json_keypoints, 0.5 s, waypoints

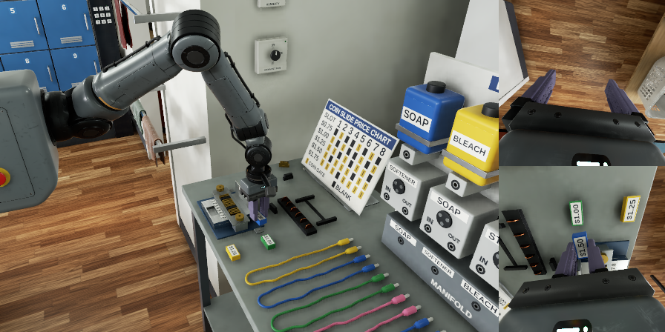R -67 -646 79, 0 0 -100, -15 99 0, 24. L 579 58 33, 0 0 -100, 0 100 0, 94. Base. Camera -916 -289 786, 80 -31 -51, -37 -93 -1
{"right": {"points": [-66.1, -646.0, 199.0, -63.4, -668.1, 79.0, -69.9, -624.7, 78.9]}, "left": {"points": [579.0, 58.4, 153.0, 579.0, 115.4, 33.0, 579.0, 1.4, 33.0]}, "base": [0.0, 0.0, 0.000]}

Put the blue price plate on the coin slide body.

{"right": {"points": [31.9, -564.6, 199.6, 31.7, -574.6, 79.6, 30.5, -554.7, 79.6]}, "left": {"points": [578.9, 58.2, 153.2, 578.9, 115.2, 33.2, 578.9, 1.2, 33.2]}, "base": [-0.1, 0.1, 0.000]}
